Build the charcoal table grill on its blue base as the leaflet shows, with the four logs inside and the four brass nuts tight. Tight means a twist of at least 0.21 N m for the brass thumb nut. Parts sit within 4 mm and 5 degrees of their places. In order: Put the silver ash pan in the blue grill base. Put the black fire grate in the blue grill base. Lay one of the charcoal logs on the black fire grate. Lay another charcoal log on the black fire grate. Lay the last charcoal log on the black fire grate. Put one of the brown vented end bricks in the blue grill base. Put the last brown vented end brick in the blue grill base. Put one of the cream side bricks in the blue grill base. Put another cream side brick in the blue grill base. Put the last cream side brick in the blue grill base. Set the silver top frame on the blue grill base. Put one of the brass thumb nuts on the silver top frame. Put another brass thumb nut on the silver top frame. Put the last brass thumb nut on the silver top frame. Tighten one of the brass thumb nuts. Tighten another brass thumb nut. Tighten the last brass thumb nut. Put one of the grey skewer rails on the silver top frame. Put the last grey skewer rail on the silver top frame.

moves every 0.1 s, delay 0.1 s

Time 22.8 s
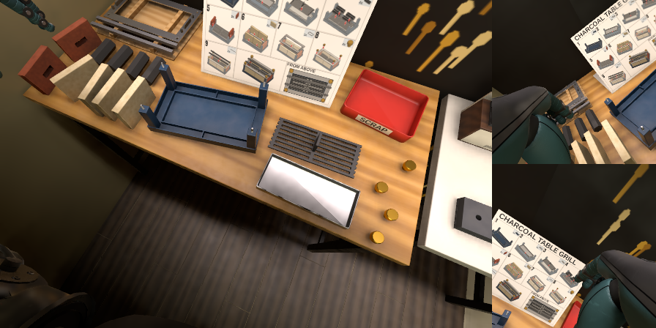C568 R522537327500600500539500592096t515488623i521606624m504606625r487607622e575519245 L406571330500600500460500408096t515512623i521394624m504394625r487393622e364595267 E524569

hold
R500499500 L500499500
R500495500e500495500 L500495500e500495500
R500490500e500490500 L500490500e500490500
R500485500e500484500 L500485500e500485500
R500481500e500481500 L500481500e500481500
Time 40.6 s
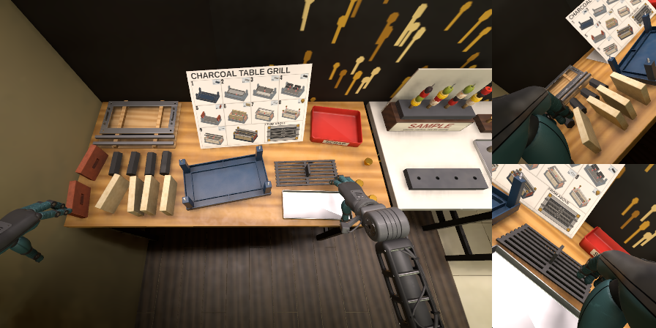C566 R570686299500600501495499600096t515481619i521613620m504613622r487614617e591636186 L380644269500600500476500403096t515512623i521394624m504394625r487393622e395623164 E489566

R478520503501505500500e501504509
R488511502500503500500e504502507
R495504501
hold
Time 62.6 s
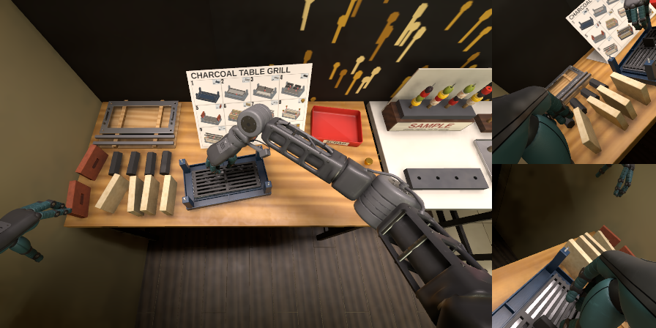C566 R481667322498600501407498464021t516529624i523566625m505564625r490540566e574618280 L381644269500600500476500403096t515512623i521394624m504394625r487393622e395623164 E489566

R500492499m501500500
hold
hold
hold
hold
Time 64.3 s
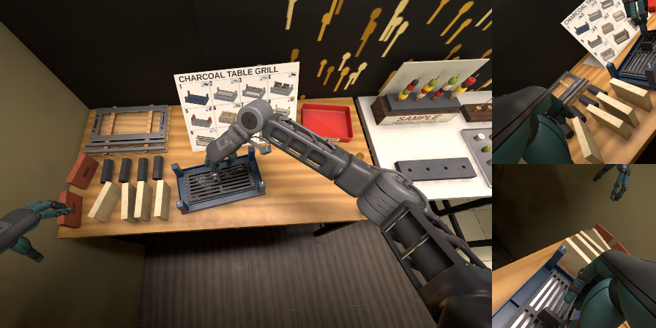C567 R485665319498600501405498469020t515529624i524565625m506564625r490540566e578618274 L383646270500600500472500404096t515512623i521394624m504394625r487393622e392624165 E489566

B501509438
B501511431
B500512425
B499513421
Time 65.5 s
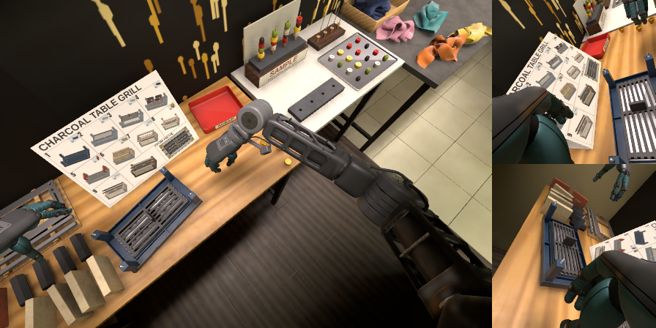C566 R486665323498600501405498468020t515529624i524565625m506564625r490540566e579618278 L384646274500600500472500404096t515512623i521394624m504394625r487393622e393624169 E489566

B497505461
R500500499 B498504472
B499502483
hold
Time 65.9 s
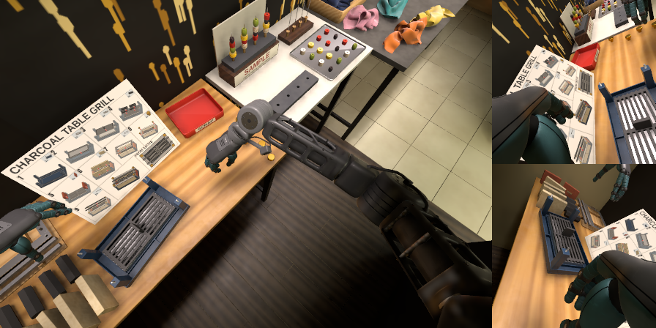C566 R486661323498600501407498464020t515529624i524565625m506564625r490540566e581613283 L386641270500600500476500403096t515512623i521394624m504394625r487393622e401619165 E489566

hold
hold
hold
hold
E504500
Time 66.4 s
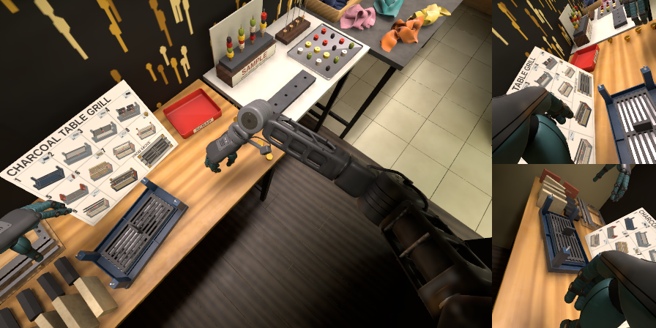C566 R485661323498600501407498463020t515529624i524565625m506564625r490540566e580613284 L386641268500600500477500403096t515512623i521394624m504394625r487393622e401619164 E489566

E523500
E554500
E589500
E616500
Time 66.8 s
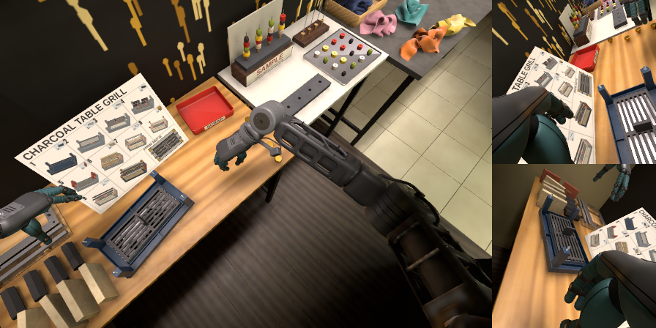C566 R492666323498600501404498472020t515529624i524565625m506564625r490540566e582619275 L387647278500600500468500405096t515512623i521394624m504394625r487393622e393625173 E499566

E629500
E624500
E602500
E567500
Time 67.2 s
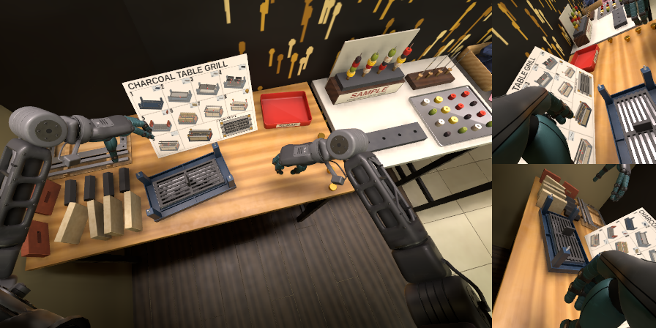C566 R530668317499600502402498522020t515529624i524565625m506564625r490540566e587620231 L417648328500600500426500432096t515512623i521394624m504394625r487393622e371627233 E528566

hold
hold
hold
hold
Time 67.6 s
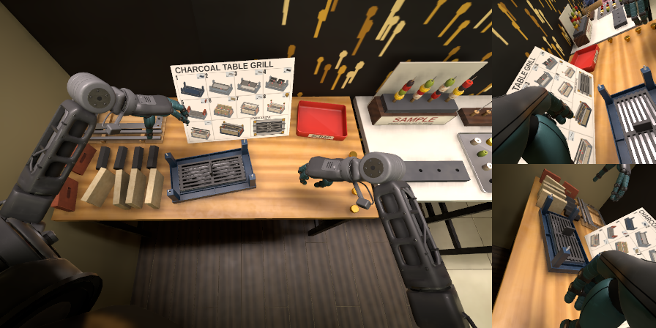C566 R551663309499600502410498543020t515529624i524565625m506564625r490540566e587615213 L443643345500600500413500450096t515512623i521394624m504394625r487393622e377622262 E535566

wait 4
Li501500500m501500500r500516501
Li502500500r500543492
Li502500500m502500500r502561465
Lr503546448
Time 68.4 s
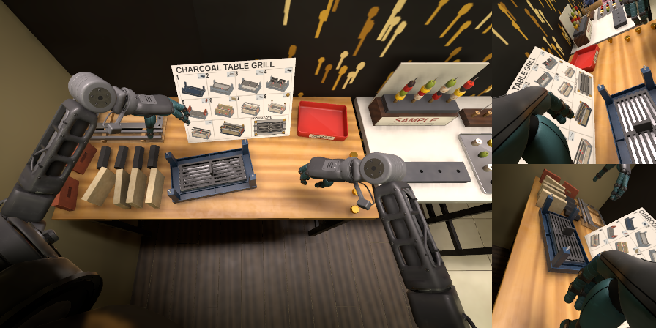C566 R551663309499600502410498543020t515529624i524565625m506564625r490540566e587615212 L443643345500600500413500451096t515512623i523395624m505394625r488441610e377622263 E535566

hold
Lr501503482
Lr500500494
Lt500497501i500504501m500504500r500499496
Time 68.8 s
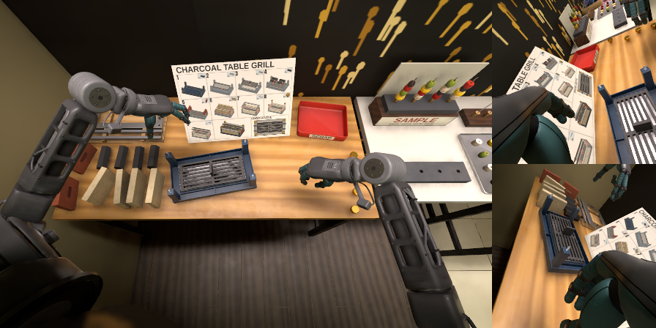C566 R551663309499600502410498543020t515529624i524565625m506564625r490540566e587615212 L443643345500600500413500451096t515512623i523394624m506394625r490461570e377622263 E535566

L497503500500501501500t500488501i500515501m500512500
L492508501499503502500m500512500
L484516502498507504500t500488500i501511500m500512500
L477524502497511506500t500489500i501511500m500512500
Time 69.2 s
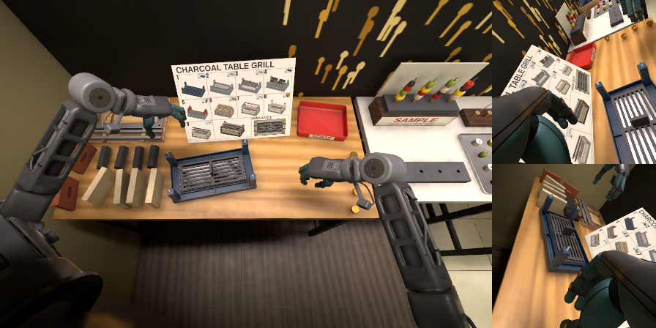C566 R551663309499600502410498543020t515529624i524565625m506564625r490540566e587615212 L440647345497600499411497455076t515499624i523410625m506407625r490460566e376621263 E535566

L471530502496513507500t500487500i500512500m500512500
L468533502496514508500t500488500i500510500m500512500
L467535503497515509500t500491500i499503500m500504500r500500499
L467536502498515510500t499500500i500502500m500502500r500500499
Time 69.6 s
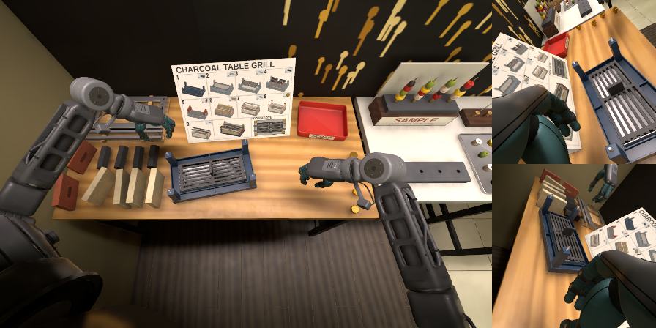C566 R551663309499600502410498543020t515529624i524565625m506564625r490540566e587615212 L427660346485599496405484475048t515485624i524422626m506421625r490460566e373617265 E535566

L468538502498514509500t500496499i500504499m500504499
L470540502499513509500t501482496i499511498m500511497r500500498
L476541501500510507500t500497500i500501500m500502500r500500501
L482540501500508506500t500505501i500496501m500497501r500500501
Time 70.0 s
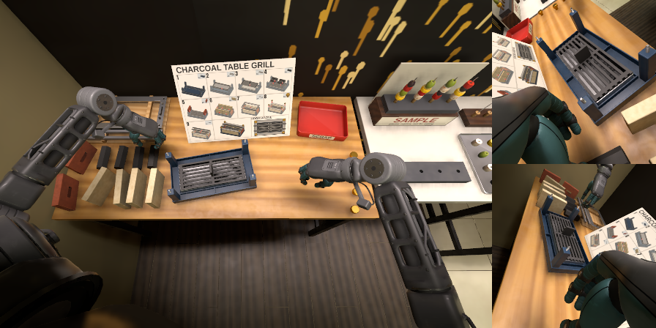C566 R551663309499600502410498543020t515529624i524565625m506564625r490540566e587615212 L414677347472596498404472493031t515474623i523429624m506428624r490460565e372614268 E535566

L489532500i501494501
L495521501500502502500
L499511500t500501500
hold
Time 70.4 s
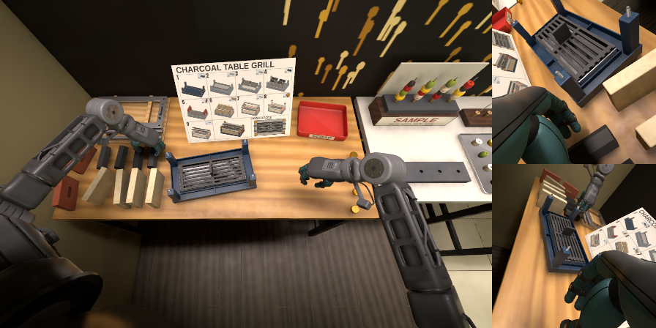C566 R551663309499600502410498543020t515529624i524565625m506564625r490540566e587615212 L411687347469595499405469498045t515483624i524423625m506423625r490460566e373615269 E535566

hold
L500505499500500499500
L500512499
L501520499
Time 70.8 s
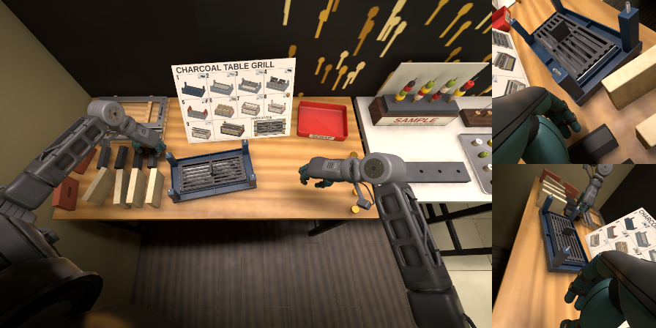C566 R551663309499600502410498543020t515529624i524565625m506564625r490540566e587615212 L411690347470595499405470498045t515483624i524423625m506423625r490460566e374616269 E535566

L501523500
L500520500
L500514500
L500507500
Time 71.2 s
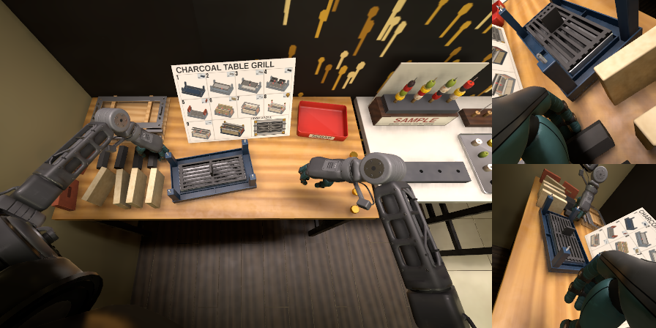C566 R551663309499600502410498543020t515529624i524565625m506564625r490540566e587615212 L411698347470595498405470498045t515483624i524423625m506423625r490460566e377619270 E535566

hold
hold
hold
Lt500495500i500505500m500505500
hold
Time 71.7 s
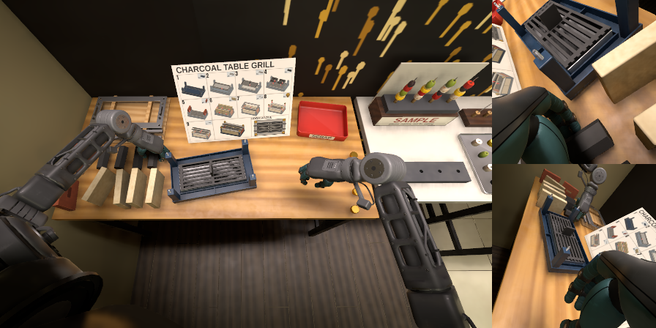C566 R551663309499600502410498543020t515529624i524565625m506564625r490540566e587615212 L411698347470595499405470498045t515483624i524424625m506423625r490460566e377619270 E535566

Li500505500m500505500
Lt500496500i500505500m500505500
Li500505500m500505500
Lt500496500i500506500m500505500
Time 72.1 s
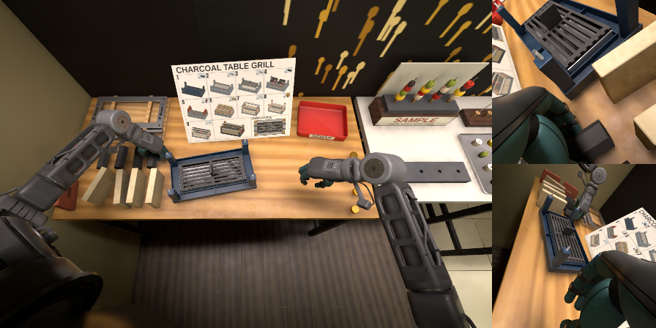C566 R551663309499600502410498543020t515529624i524565625m506564625r490540566e587615212 L411698347470595499405470498032t515477624i524431626m506431625r490460566e377619270 E535566

Lt500498500i500501500m500501500
Lt500493499i499502499m500501499r500500499
Lt501488497i499504498m500503498r500500497
Lm500504498
Lt501488498i499507499m500506499r500500497
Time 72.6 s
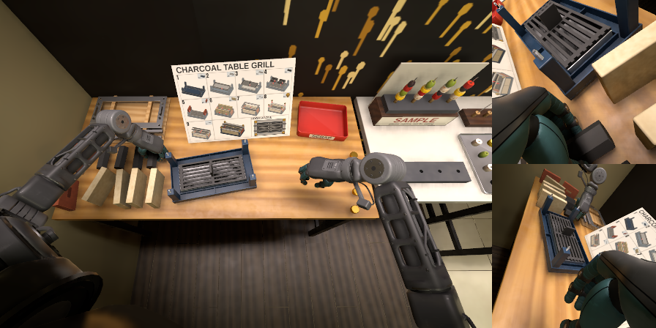C566 R551663309499600502410498543020t515529624i524565625m506564625r490540566e587615212 L411698347469595499405469498030t515476624i524432625m506431625r490460565e377619270 E535566

Lt501489498r500500497
L500499500
L500493500r500500497
L500485500
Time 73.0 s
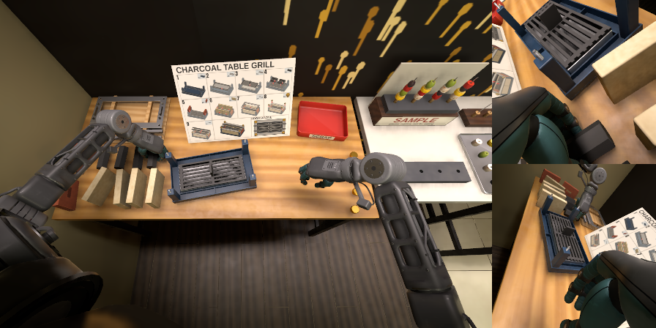C566 R551663309499600502410498543020t515529624i524565625m506564625r490540566e587615212 L411698346470595499405469498029t515476624i523432626m506432626r490460560e376619269 E535566

L500471501r500499497
L500458501
L500448500
L502444500500499500500r500499499
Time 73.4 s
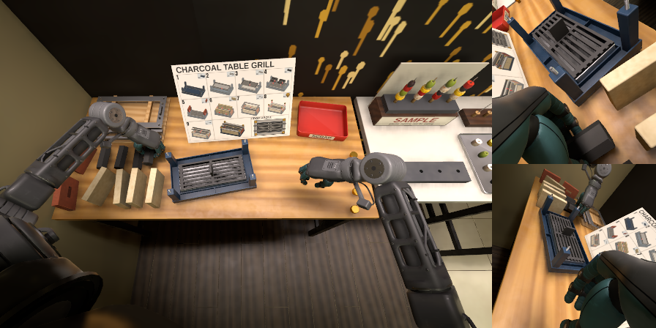C566 R551663309499600502410498543020t515529624i524565625m506564625r490540566e587615212 L411684347469595499405469497029t515476624i523432626m506432626r490459557e372614268 E535566

L511446499500493500500
L522452499499486500500
L534468497499477500500m500505498r500499499
L543481497500471500500
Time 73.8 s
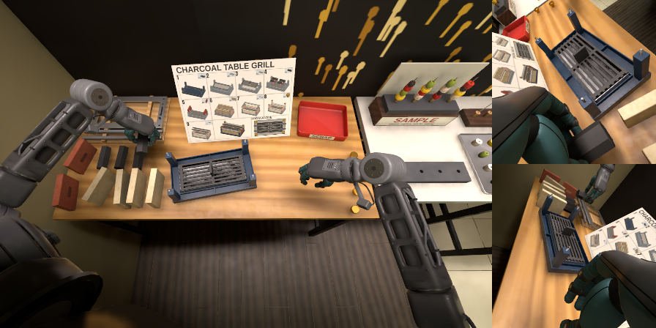C566 R551663309499600502410498543020t515529624i524565625m506564625r490540566e587615212 L417663346470595494406469484029t515476624i523432626m506432626r490458556e370611269 E535566

L547493496500468500500
L548497497500467500500
L547500496500467500500e520519507
L547502496500467500500e525523507
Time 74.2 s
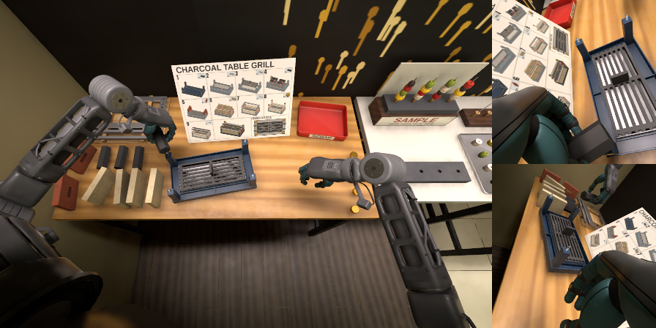C566 R551663309499600502410498543020t515529624i524565625m506564625r490540566e587615212 L437659344475595481423469444029t515476624i523432626m506432625r490457556e376618272 E535566

L547505496500467499500
L547507496500467499500
L547511495500467500500
L547514495500468500500
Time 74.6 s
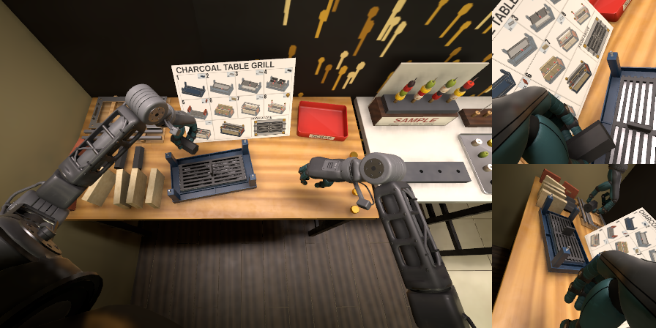C566 R551663309499600502410498543020t515529624i524565625m506564625r490540566e587615212 L457662342487595472458469415029t515476624i523432626m506432625r490457556e390628275 E535566

L546520495500468500500
L545525495500468500500
L541532495501471500500
L533536496501477500500
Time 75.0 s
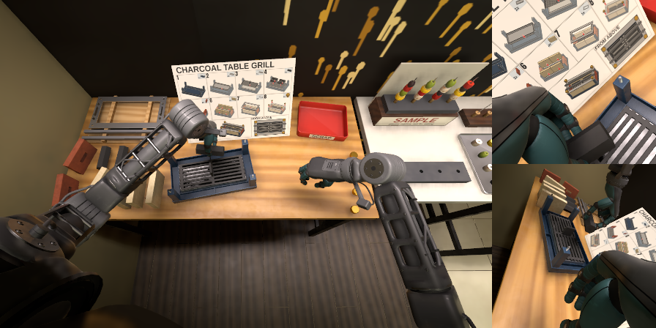C566 R551663309499600502410498543020t515529624i524565625m506564625r490540566e587615212 L477671340501595468501468405029t515476624i523432626m506432625r490457556e410638275 E535566

L519532497500486501500
L508522500500494500500
L501511501
hold
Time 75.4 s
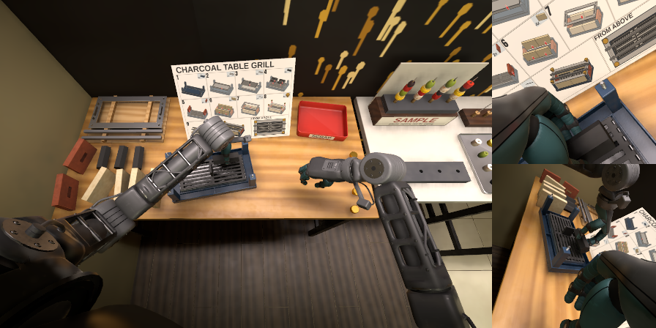C566 R551663309499600502410498543020t515529624i524565625m506564625r490540566e587615212 L484682339506595469518468407029t515476624i523432626m506432625r490457556e416640272 E535566

hold
hold
L500504502499500500500
L501508503498499499500
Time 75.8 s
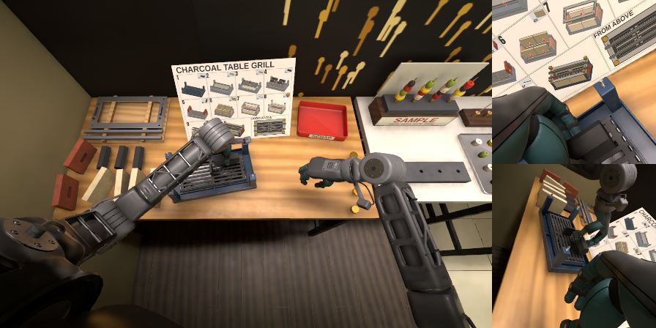C566 R551663309499600502410498543020t515529624i524565625m506564625r490540566e587615212 L484683339506595469517468407029t515476624i523432626m506432625r490457556e416640272 E535566

L501509503
L500509501
hold
L500502500
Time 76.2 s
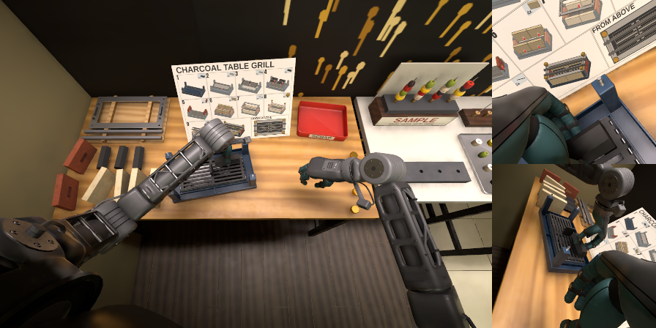C566 R551663309499600502410498543020t515529624i524565625m506564625r490540566e587615212 L485687340507594467518467407029t515476624i523432626m506432625r490457556e417640272 E535566

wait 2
Lt500491498i500504499m499504499
Lt500497500i500501500m500501500
Lt500501500i500499500m500499500
Lt500503500i500497500m500497500
